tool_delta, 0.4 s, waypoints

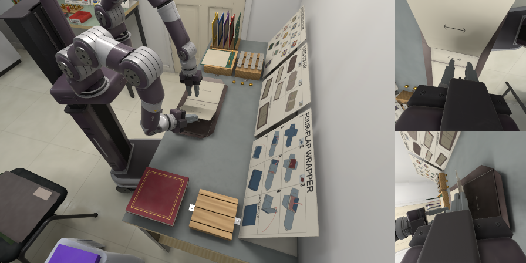R -37 685 615, 74 42 53, -14 86 -48, 1. L -42 677 770, 8 100 -2, -95 8 29, 28. Base. Camera 1604, -3 79 61, 100 3 0

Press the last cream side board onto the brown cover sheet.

R498500499500500500499 L499501500 B500500500
